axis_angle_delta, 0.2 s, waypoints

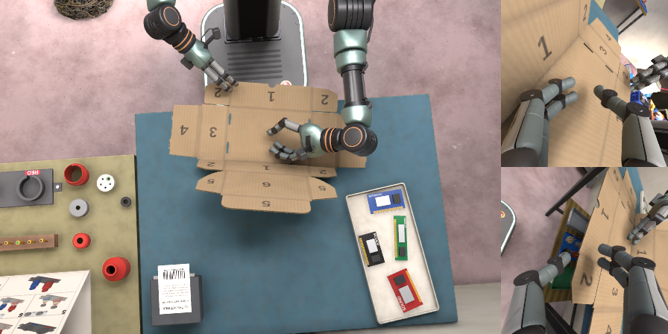R 318 -96 876, 47 62 -63, 66 24 72, 40, tips 0 -29 146, 12 28 147, -12 27 147. L 494 16 892, -17 -80 -57, -81 -22 55, 25, tips 0 23 145, 12 -21 147, -12 -17 145. Base. Camera 754 -64 2161, -15 1 -99, 7 100 0

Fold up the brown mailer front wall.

right position: 1.8 0.6 -0.1; rotation: -0.58 0.78 -0.23 0.2; thumb: 0.0 0.0 0.0; index: 0.0 0.0 0.0; middle: 0.0 0.0 0.0
left position: -0.2 0.0 -0.6; rotation: -0.10 0.99 0.01 0.9; gripper: 2.8; thumb: 0.0 0.1 0.1; index: 0.0 0.0 0.0; middle: 0.0 -0.6 0.1
base: 0.0 0.0 0.0
